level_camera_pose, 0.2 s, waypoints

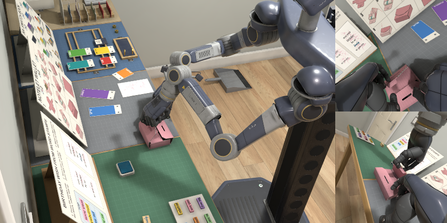R 48 1216 1359, -11 97 -24, -42 -26 -87, 47, tips 15 3 124, 16 87 126, 6 43 75, -10 40 66, -21 39 60. L 19 1173 1267, 19 98 7, 93 -20 32, 19, tips 17 -23 107, 17 -70 107, 6 -43 74, -10 -40 66, -21 -39 60. Base. Camera 2055, 3 66 75, 100 -5 0
R512804590489597476458474413047t500500500i500500500m500500500r500500500l500500500 L505793567519598507593480532019t500500500i500500500m500500500r500500500l500500500 B500500500

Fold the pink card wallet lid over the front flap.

R511804589489597477459475412047t501500500i499499500r500500499l501499500 L508796568520598506593479531019l500500499 B501500500
